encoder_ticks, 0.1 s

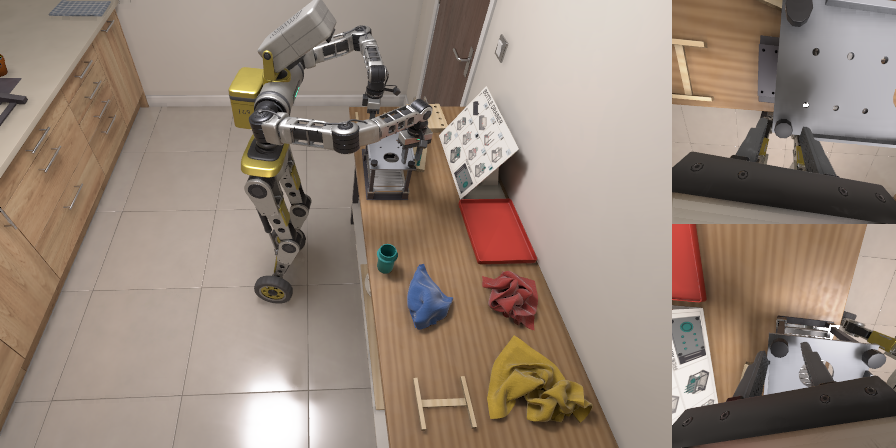R joints 100 19 -97 62 -80 91 103, 561 -119 211, 0 0 -100, -87 -49 0, 46. L joints 101 32 -92 108 100 -90 -101, 397 86 209, 0 0 -100, 5 -100 0, 46. Torso joints 469. Base. Camera 437 -1365 1238, -8 65 -76, 99 15 3
3186,2260,941,2749,1138,3082,3218,46,3196,2408,999,3278,3184,1019,901,46,469,0,0,2048

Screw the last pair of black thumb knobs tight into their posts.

3188,2277,955,2785,1130,3095,2949,46,3215,2404,983,3253,3197,1024,1173,46,469,0,0,2048
